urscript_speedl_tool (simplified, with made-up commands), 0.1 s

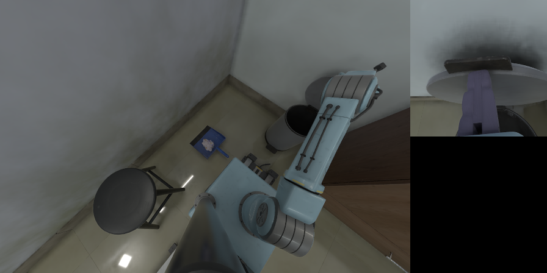R 751 555 527, 50 47 72, 82 0 -57, 0. Camera 1161, 0 93 36, 100 0 0

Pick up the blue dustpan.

speedl(in_tool([-0.067, -0.023, -0.080, 0.07, 0.00, -0.04]), a=5)
rq_move(113)
